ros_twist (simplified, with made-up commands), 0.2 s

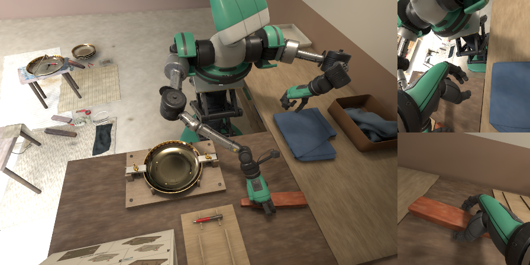R 722 23 0, 16 44 -88, 98 -15 10, 71, tips 15 4 125, 24 90 126, 6 90 126, -10 41 64, -22 39 58. L 422 201 184, 13 7 -99, 78 60 14, 24, tips 15 -27 125, 24 -66 125, 6 -67 125, -10 -40 66, -21 -39 60. Base. Camera 929 -318 796, -59 14 -80, 20 98 2

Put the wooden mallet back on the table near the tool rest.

right_twist: {linear: {x: 0.001, y: 0.000, z: 0.146}, angular: {x: 0.00, y: 0.00, z: 0.00}}
right_gripper: {position: 0.071}
right_thumb: {thumb_x: 0.000, thumb_y: 0.000, thumb_z: 0.000}
right_index: {index_x: 0.000, index_y: 0.000, index_z: 0.000}
right_middle: {middle_x: 0.000, middle_y: 0.000, middle_z: 0.000}
right_ring: {ring_x: 0.000, ring_y: 0.001, ring_z: 0.005}
right_little: {little_x: 0.003, little_y: -0.003, little_z: 0.005}
left_twist: {linear: {x: 0.000, y: 0.000, z: 0.000}, angular: {x: 0.00, y: 0.00, z: 0.00}}
left_gripper: {position: 0.024}
left_thumb: {thumb_x: 0.000, thumb_y: 0.000, thumb_z: 0.000}
left_index: {index_x: 0.000, index_y: 0.000, index_z: 0.000}
left_middle: {middle_x: 0.000, middle_y: 0.000, middle_z: 0.000}
left_ring: {ring_x: 0.000, ring_y: 0.000, ring_z: 0.000}
left_little: {little_x: 0.000, little_y: 0.000, little_z: 0.000}
cmd_vel: {linear: {x: 0.000, y: 0.000}, angular: {z: 0.00}}
